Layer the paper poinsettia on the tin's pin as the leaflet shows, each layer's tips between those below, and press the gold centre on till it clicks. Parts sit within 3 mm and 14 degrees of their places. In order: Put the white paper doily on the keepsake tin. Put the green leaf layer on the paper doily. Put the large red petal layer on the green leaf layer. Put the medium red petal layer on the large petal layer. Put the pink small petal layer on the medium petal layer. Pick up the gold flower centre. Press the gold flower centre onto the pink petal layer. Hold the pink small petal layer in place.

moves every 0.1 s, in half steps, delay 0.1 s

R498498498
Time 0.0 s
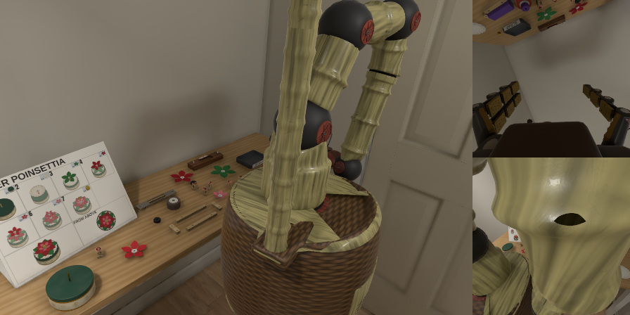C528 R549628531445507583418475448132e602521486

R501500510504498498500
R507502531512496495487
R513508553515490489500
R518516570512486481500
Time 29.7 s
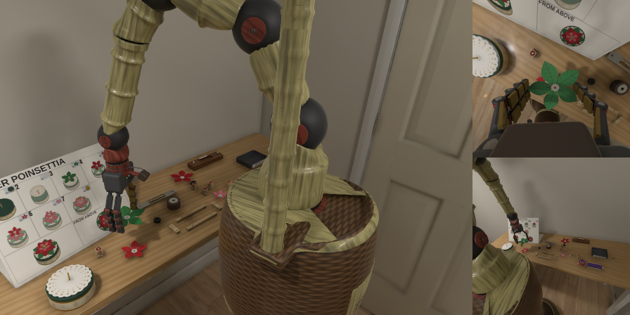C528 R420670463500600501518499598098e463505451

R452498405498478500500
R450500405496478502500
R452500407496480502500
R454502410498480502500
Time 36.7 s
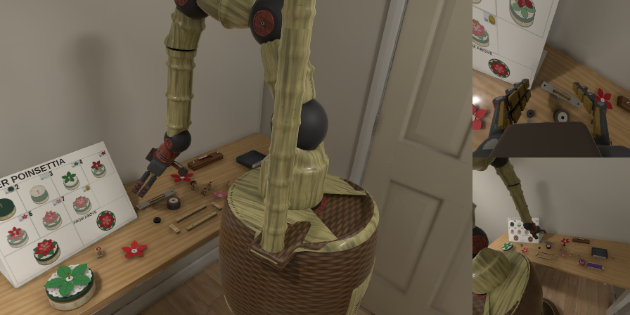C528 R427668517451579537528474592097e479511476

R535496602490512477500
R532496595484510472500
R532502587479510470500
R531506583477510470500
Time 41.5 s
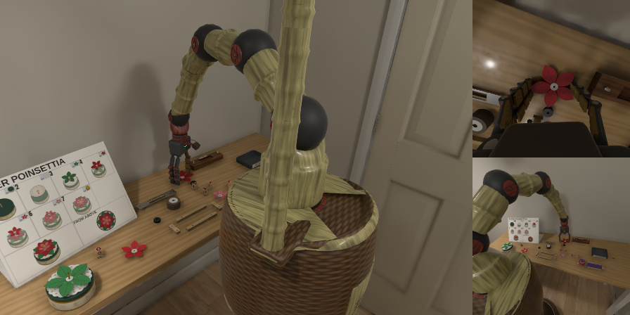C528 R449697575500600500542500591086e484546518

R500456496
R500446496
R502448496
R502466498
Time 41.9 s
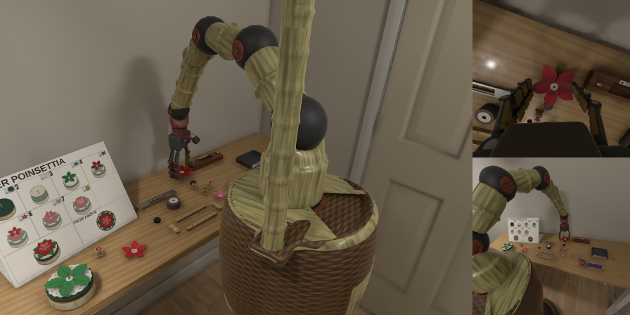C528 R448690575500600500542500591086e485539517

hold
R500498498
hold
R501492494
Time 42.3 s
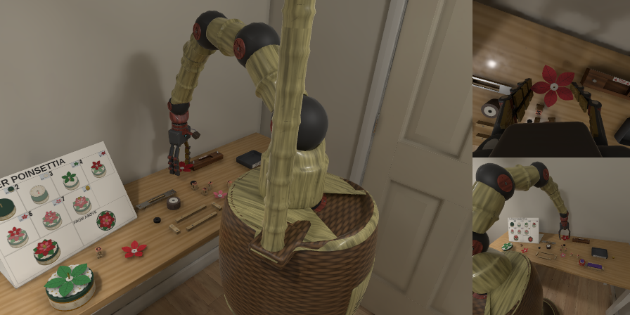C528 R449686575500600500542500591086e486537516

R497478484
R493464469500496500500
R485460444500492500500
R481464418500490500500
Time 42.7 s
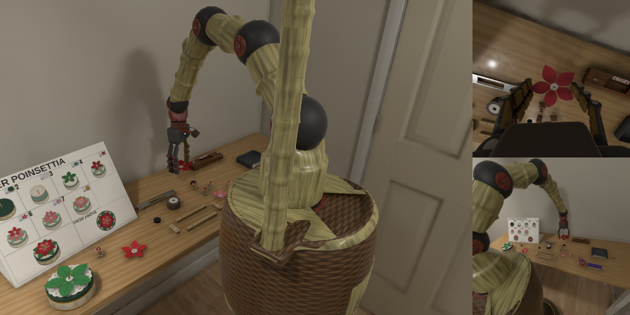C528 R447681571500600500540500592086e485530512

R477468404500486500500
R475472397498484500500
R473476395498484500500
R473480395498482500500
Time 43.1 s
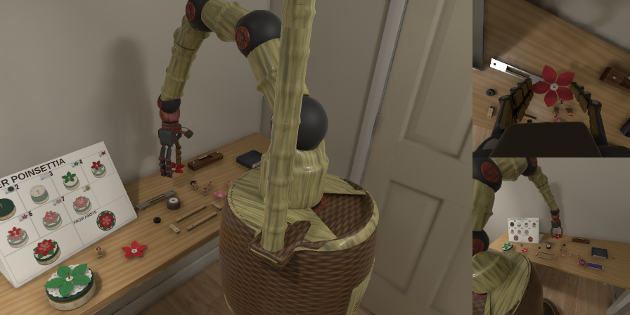C528 R442676553500600501532499595086e482521503

R473482395498480500500
R475484395498478500500
R475482395498476500500
R475484395498474500500
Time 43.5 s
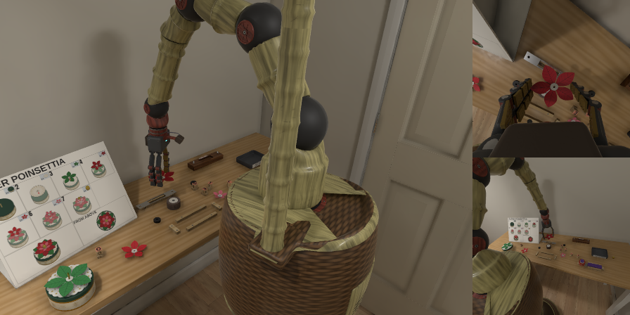C528 R436672530500600501517499598086e477514490

R475484395498472500500
R473484395498472500500
R471484397498472502500
R471486397498472502500
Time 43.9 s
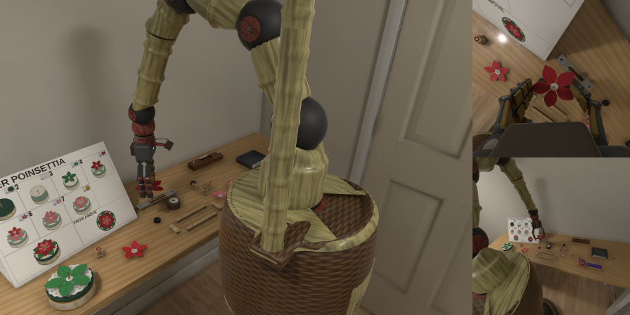C528 R428669504500600501494499600086e471507473

R467490401498472500500
R463496400498472500500
R461498400498472500500
R461500400498472502500
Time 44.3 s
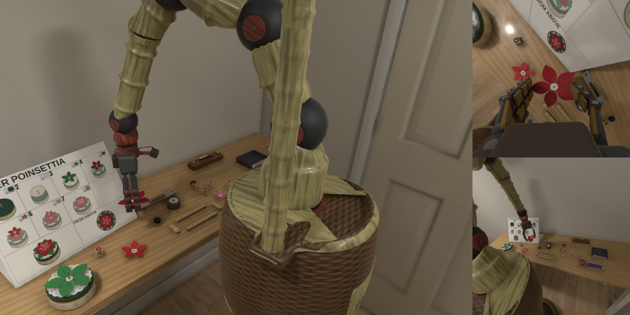C528 R421668485500600501476499597086e467506463

R463500400498472502500
R465498400498470502500
R465498400498472502500
R465500398496474500500
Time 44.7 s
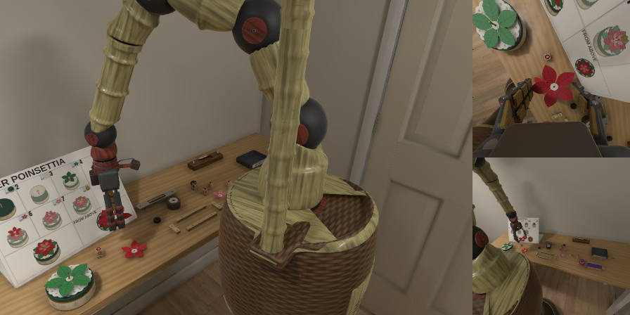C528 R411668460500600501453499588086e461507446

R463502398498474500500
R463504400498476502500
R467506403498478502500
R468506407498480502500
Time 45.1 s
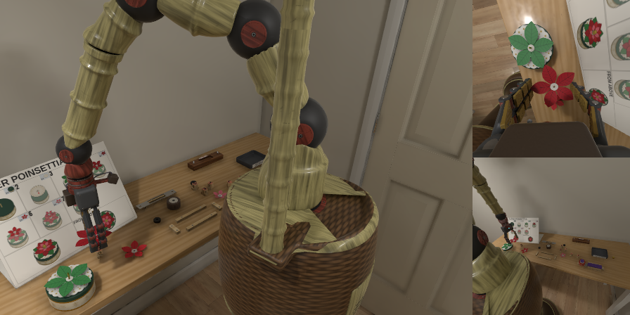C528 R402669438500600501438500578086e456510433

R473510419498482500500
R478512434498486500500
R484514454498490502500
R490514473
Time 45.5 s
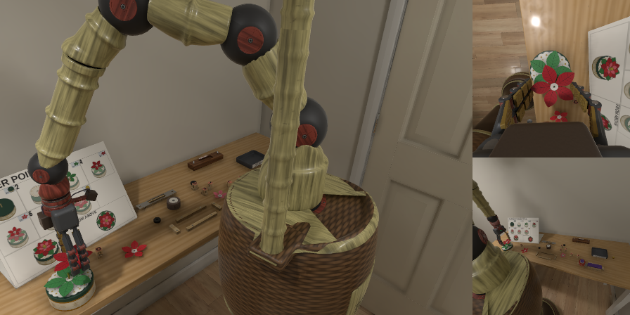C528 R396673421501600501428500570086e453515424

R497508488498498502500
hold
hold
hold
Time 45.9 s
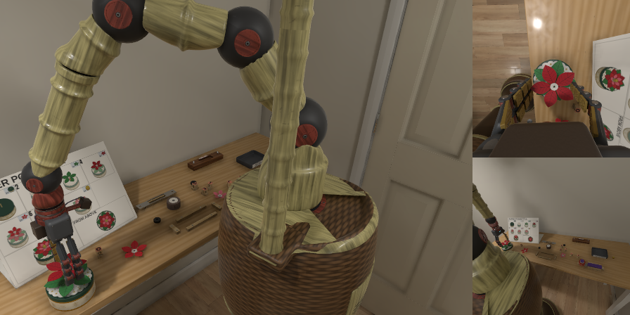C528 R395675418500600500427500569086e452516423

hold
hold
R504498502
hold
R504496502
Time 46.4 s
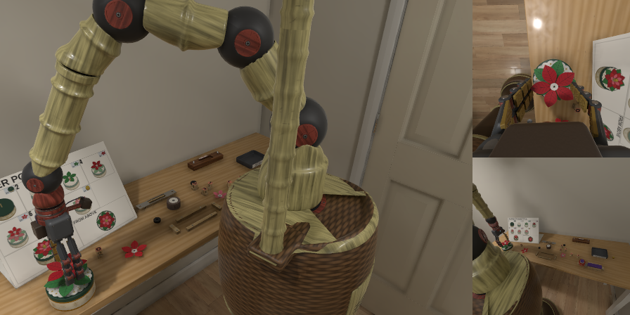C528 R395675419500600500427500569086e452516423

hold
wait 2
R504498500
R504502500
R506506501
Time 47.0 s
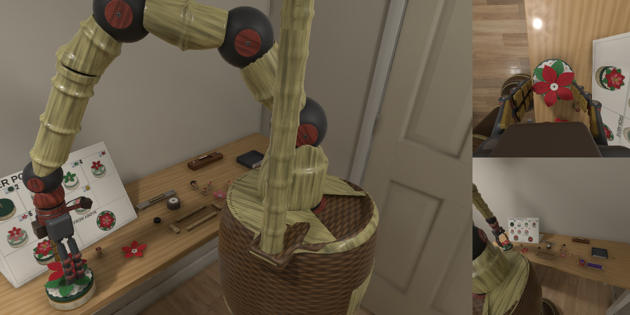C528 R395675419500600500427500569086e452516423

R504508500
R502508500
R502506502
R502504502
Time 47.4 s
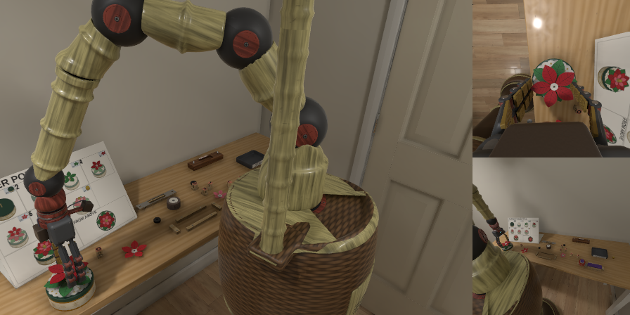C528 R396678419500600500427500569086e451518423

R502502500
R504502500
R504504500
R504506500
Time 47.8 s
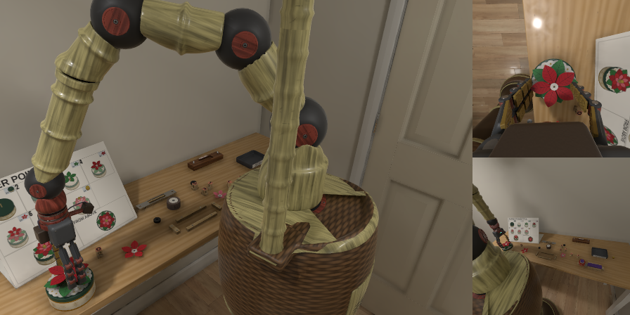C528 R396679419500600500427500569086e450519423

R502506500
R502506500
R502506500
R504506500
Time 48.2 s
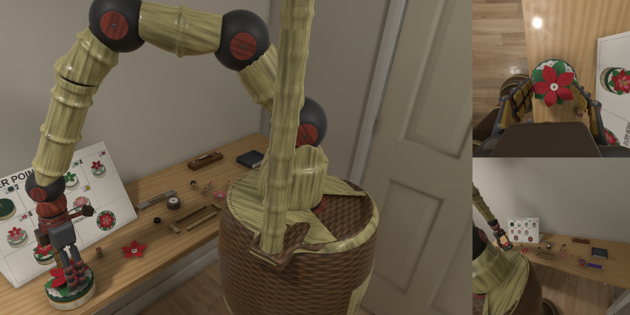C528 R395681419500600500427500569086e450521423

R504506500500500500511
R504504500
hold
hold
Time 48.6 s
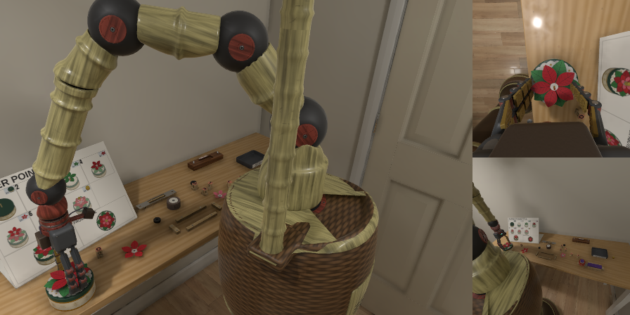C528 R396683419500600500427500569086e449522423

hold
hold
hold
hold
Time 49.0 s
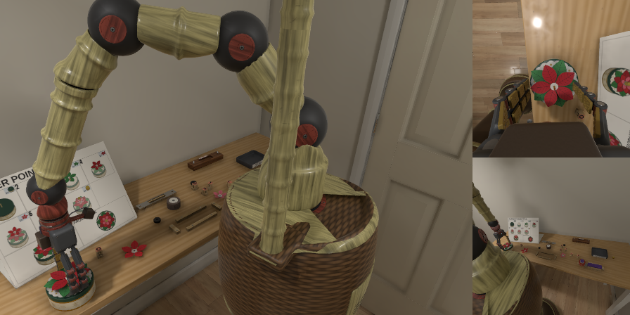C528 R396683419500600500427500569097e449522423

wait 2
R505476507500502500500
R509454513500506500481
R518442528500516500500
R529444539500526500500
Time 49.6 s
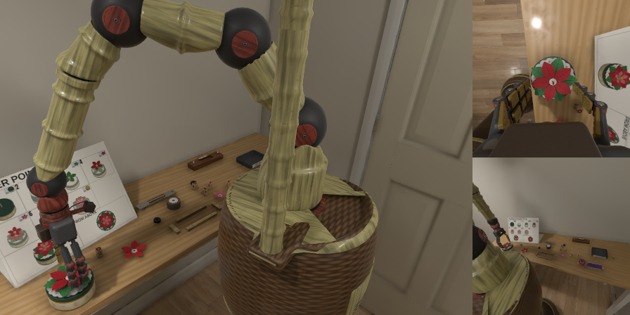C528 R397677421500600500430500571097e451519424

R530456543500532500500
R530468541500536498500
R531480539500538498500
R530484541502538500500
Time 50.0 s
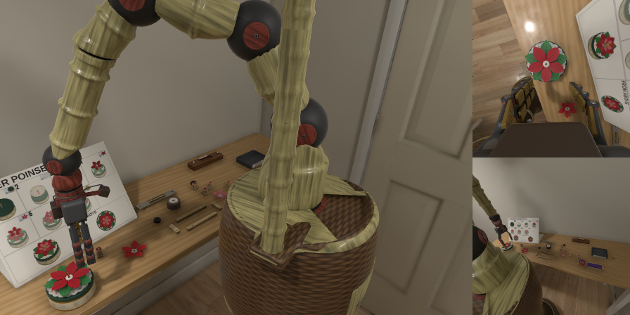C528 R404668431500600499453501588078e458509431

R534488541502536500500
R534490541500536498500
R534494541500536498500
R532500541500536500500
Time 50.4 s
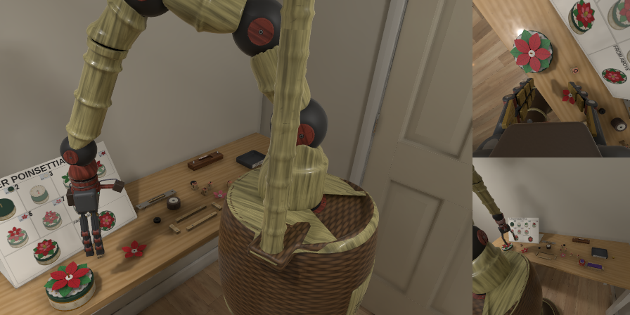C528 R410667439500600499477500597078e461506435

R532504541500536500500
R531508539500538500500
R529510539502538500500
R529514539502536498500
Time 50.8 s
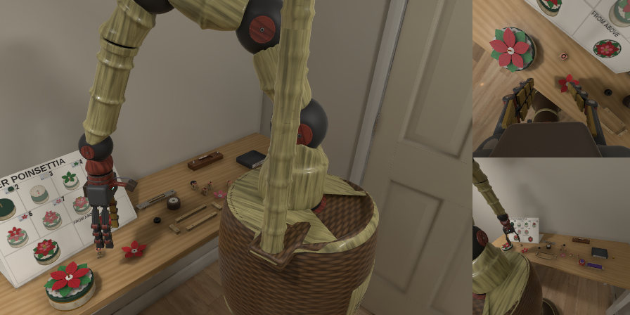C528 R417669448499600500509501600078e463505442

R532520541500536498500
R532528541500534500500
R528536541500528500500
R525542538502522500500
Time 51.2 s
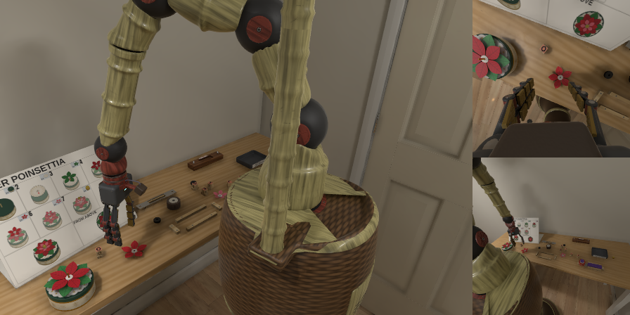C528 R423675456500600499531501595078e463508447

R518540526502512500500
R511530511
R506514505
hold
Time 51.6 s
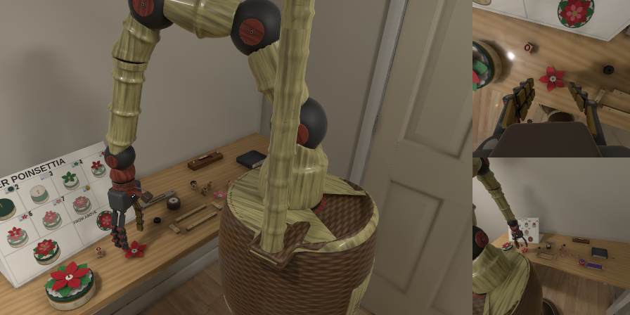C528 R426683461501600500538500592078e460514452

hold
hold
R502512500500502500500
R502528500500504500500
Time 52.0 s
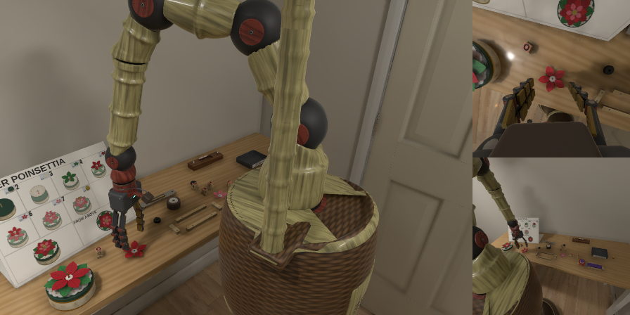C528 R426684461500600500539500592078e459516452

R504536500
R502534500500502502500
R502532500
R504528500
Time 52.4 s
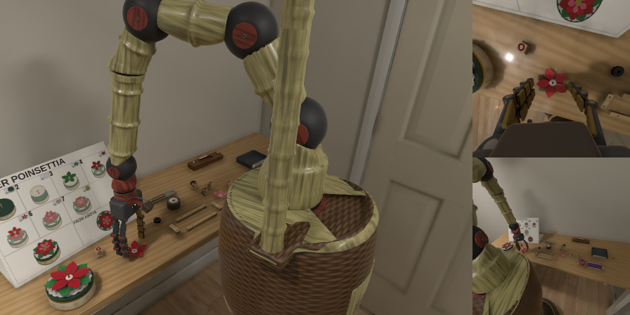C528 R426693461500600500541500591078e455523453

R504520500
R502510500
R502504500
hold
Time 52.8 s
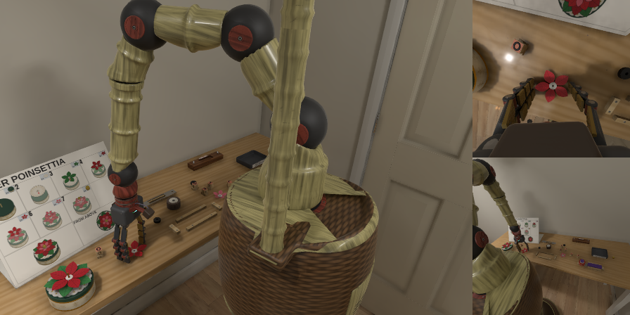C528 R426696461500600500540500591078e454526453

hold
R502496500500500500483
hold
hold
hold
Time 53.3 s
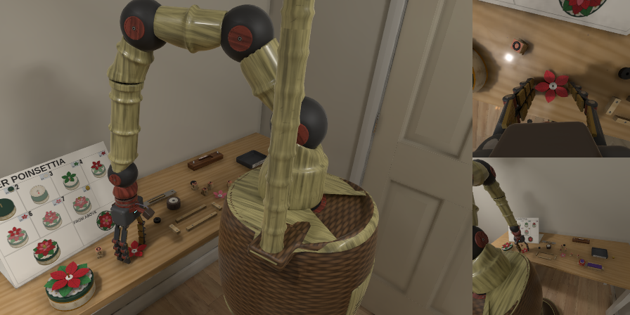C528 R426697461500600500540500591078e454526453

hold
hold
hold
hold
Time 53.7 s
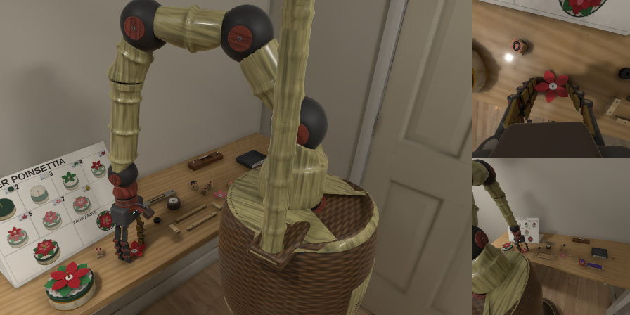C528 R426697461500600500540500591068e454526453

hold
R502492500500500500490
R504486500
R504472500
R504458500
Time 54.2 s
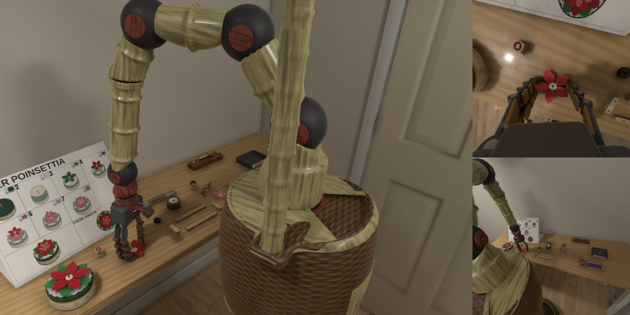C528 R426695461500600500540500591068e454525453

R502446500
R502448500
R502466500
hold
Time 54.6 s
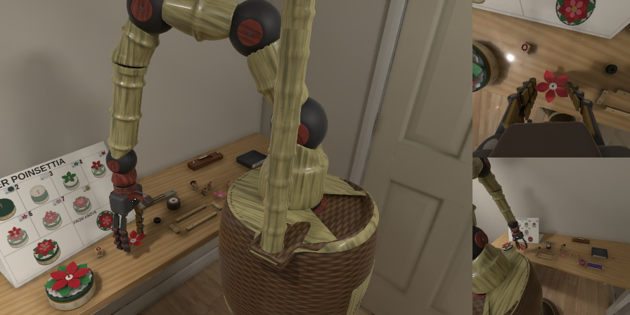C528 R426685461499600500540500591067e458517452

hold
hold
R497478492500498500500
R490458481500494500500
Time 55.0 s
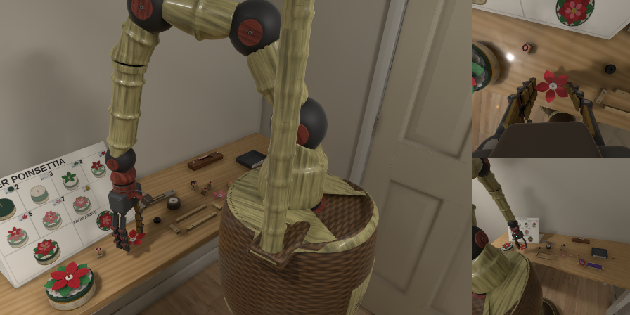C528 R426684461500600500540500592067e459516452

R475444462500484502500
R463442442500474500500
R450444431500468500500
R444452427498464500500
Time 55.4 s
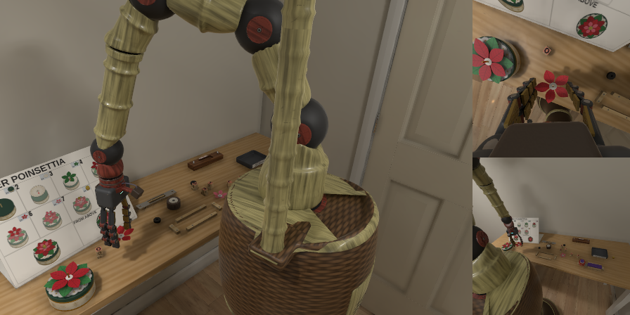C528 R419673451500600501527499596067e462509445

R439464424498464500500
R439474424498464500500
R441488422498464500500
R445500423498466502500
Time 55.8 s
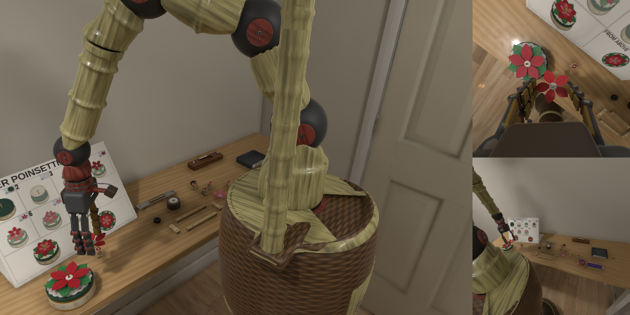C528 R405666434500600500499500600067e460507434

R456516432498474502500
R469524445498482502500
R483528466
R493524483500496502500
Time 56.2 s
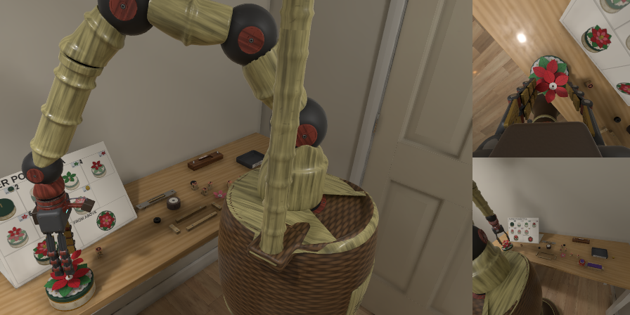C528 R395671421501600500481500598067e454513425

R501514494
hold
hold
R504498500
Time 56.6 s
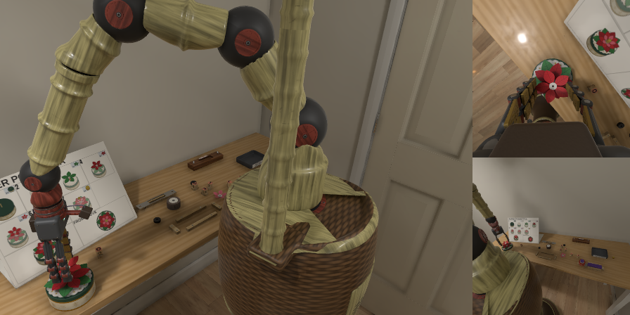C528 R394674419500600500480500598067e452516423

hold
hold
R502498500
R504502500
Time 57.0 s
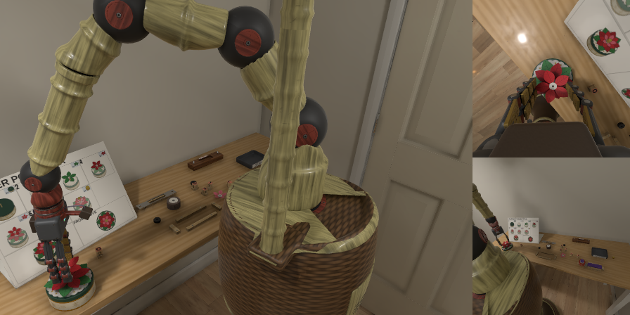C528 R394674419500600500480500598067e452517423

R504504500
R504506500
R504508500
R504508500
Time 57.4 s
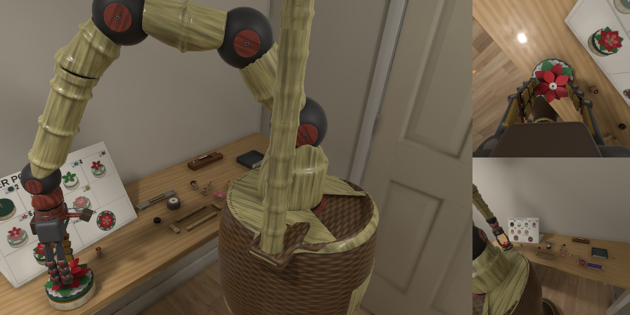C528 R394676419500600500480500598067e451518423

R502504500
R502502500
R504502500
R504504500
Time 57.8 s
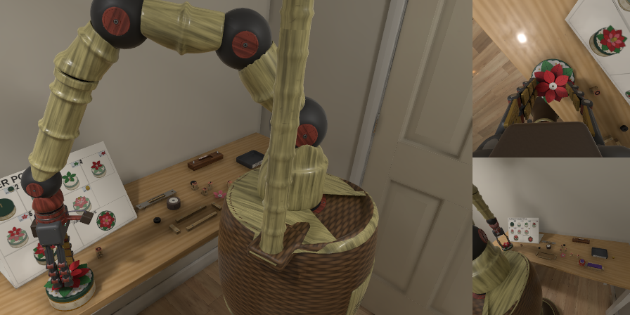C528 R394678419500600500480500598067e451519423

R502506500
R502506500
R502506500500500502511
R504504502
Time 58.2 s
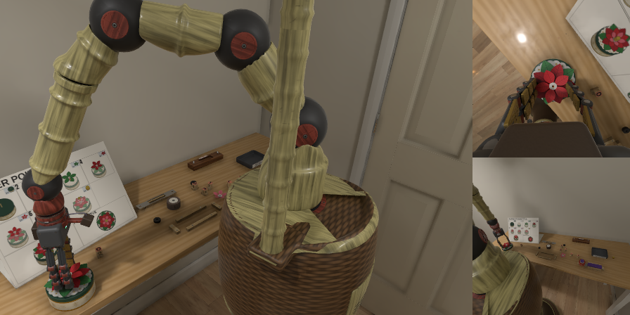C528 R394680419500600500480500598067e450521423

hold
hold
R502496500
hold
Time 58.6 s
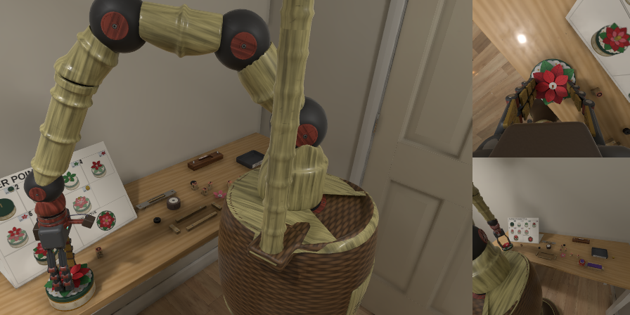C528 R395681419500600500480500598078e450521423

hold
hold
R508476505
R513454513500502500480
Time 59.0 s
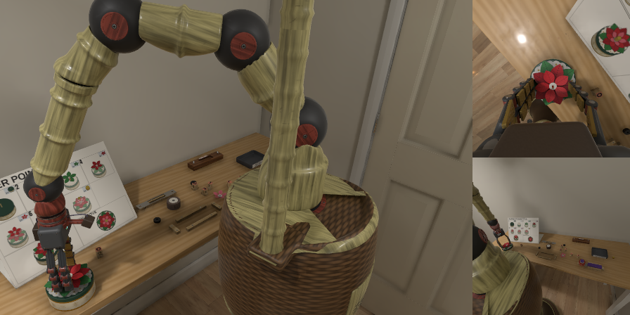C528 R395679419500600500480500598078e451520423

R525444532499508506500
R540446552499510514500
R548456567498512524500
R552468573499514530500
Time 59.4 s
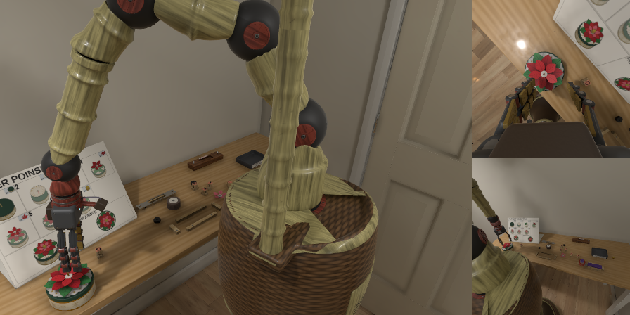C528 R402668429489599499488499599064e461507430

R554480575501514532500
R553484577503514532500
R555490579505514531500
R557492583505514531500
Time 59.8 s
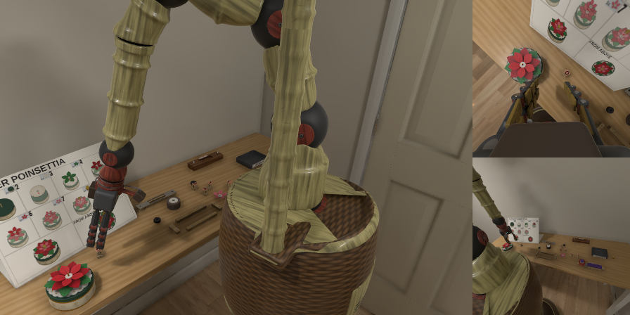C528 R412665443467595503498496600058e470502436

R558494588507518529500
R560496588510518525500
R562500588509520515500
R564500588508520505500
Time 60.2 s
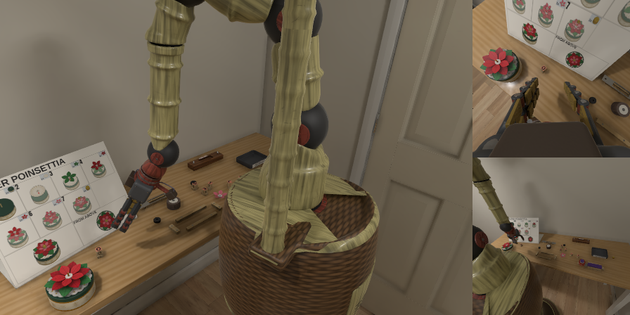C528 R425665462450586513511492599058e477502446

R564502588506520499500
R564502588506522497500
R564502590507522495500
R564500590507522495500
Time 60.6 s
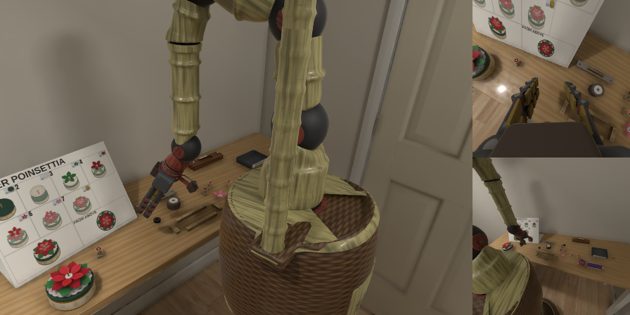C528 R441665483454586524528488595058e484502460

R566500588506520497500
R566500588505520494500
R566500588501520490500
R566500588497518484500
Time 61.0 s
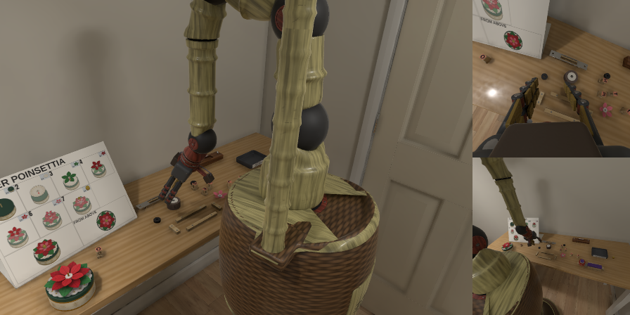C528 R454665499460586531539486591058e490502469

R565500584492516477500
R563500582484516474500
R563502580478516474500
R565504580476514474500
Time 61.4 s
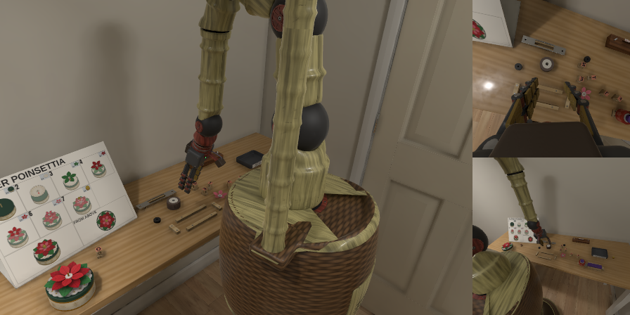C528 R470666519480595524548488587058e500499482

R565510578474514476500
R565516576474514478500
R563524576475516484500
R560534566479514486500
